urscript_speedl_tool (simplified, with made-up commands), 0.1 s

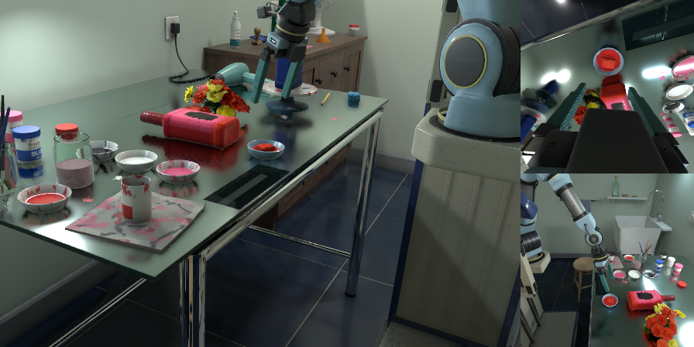R 37 255 1094, -21 95 24, -75 0 -66, 80. Camera 399, 2 37 93, 100 -5 0

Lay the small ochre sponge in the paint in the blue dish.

halt
